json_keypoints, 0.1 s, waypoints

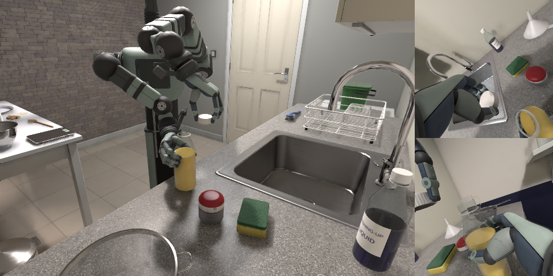R 608 149 107, 66 70 -26, 74 -66 12, 49, tips 11 8 104, 18 69 105, 4 69 105, -10 70 102. L 596 205 213, 0 0 -100, -26 -96 0, 29, tips 13 -16 104, 18 -59 106, 2 -58 105, -10 -52 102. Camera 1191 169 395, -93 6 -37, 6 100 1
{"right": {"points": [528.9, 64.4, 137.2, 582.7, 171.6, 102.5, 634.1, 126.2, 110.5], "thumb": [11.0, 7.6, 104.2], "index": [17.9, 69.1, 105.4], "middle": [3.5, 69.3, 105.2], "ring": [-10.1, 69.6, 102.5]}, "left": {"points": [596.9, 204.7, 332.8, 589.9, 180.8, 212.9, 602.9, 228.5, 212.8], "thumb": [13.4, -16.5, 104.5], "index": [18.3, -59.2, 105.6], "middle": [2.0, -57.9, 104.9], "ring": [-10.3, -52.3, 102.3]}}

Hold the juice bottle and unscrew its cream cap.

{"right": {"points": [547.0, 58.5, 136.6, 605.3, 161.6, 103.1, 646.5, 125.6, 109.5], "thumb": [15.2, 45.6, 94.2], "index": [17.1, 46.5, 101.1], "middle": [3.3, 56.7, 102.2], "ring": [-9.9, 62.4, 101.1]}, "left": {"points": [601.6, 227.5, 324.7, 596.8, 210.3, 204.7, 606.2, 244.7, 204.6], "thumb": [17.8, -55.0, 88.1], "index": [17.0, -34.2, 95.7], "middle": [3.5, -44.5, 99.6], "ring": [-10.3, -53.1, 102.4]}}
